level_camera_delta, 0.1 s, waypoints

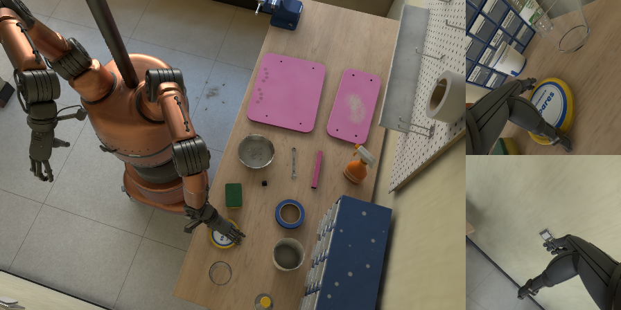R -459 937 381, 0 100 0, -31 0 -95, 81, tips 13 -10 103, 18 89 104, 3 90 105, -11 90 102. L -61 1513 316, -1 100 0, -88 -1 47, 81, tips 14 18 100, 21 -114 89, 3 -112 99, -14 -119 85. Camera 1519, -1 92 39, 100 1 0

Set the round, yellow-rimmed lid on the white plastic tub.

R500500500 L500490500499501501500t501496502i500499498m500502501r500500500
